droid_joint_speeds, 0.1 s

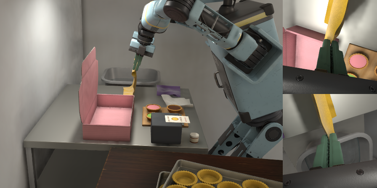R joints 128 47 -96 117 85 -84 -18, 490 -193 179, 28 1 -96, 96 -1 28, 2. L joints 148 13 -119 103 104 -62 -9, 493 26 180, 27 -2 -96, -96 2 -27, 2. Torso joints 433. Base. Camera 458 1451 580, 0 -94 -35, -100 -1 3

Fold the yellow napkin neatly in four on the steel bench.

[-0.06, 0.02, -0.03, 0.09, 0.01, -0.02, 0.07, 1.00, -0.06, 0.03, 0.00, 0.11, -0.02, 0.04, 0.09, 1.00, 0.000, 0.000, 0.000, 0.00]
